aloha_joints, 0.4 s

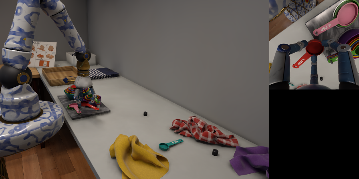R joints -26 13 -12 137 7 32 -22, 344 78 95, -4 1 -100, 87 50 -3, 45, tips 0 -28 146, 27 16 146, -29 17 146. Torso joints 578. Base. Camera 67 -857 503, 51 80 -33, 85 -52 4
[-0.457, 0.227, -0.218, 2.397, 0.122, 0.559, -0.385, 0.32, 0.000, -0.028, 0.146, 0.027, 0.016, 0.146, -0.029, 0.017, 0.146, 0.578, 0.000, 0.000, 0.000]

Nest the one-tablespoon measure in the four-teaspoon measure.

[-0.826, 0.280, -0.260, 2.318, 0.147, 0.571, 0.246, 0.21, 0.000, -0.017, 0.142, 0.013, 0.008, 0.141, -0.013, 0.008, 0.141, 0.578, 0.000, 0.000, 0.000]
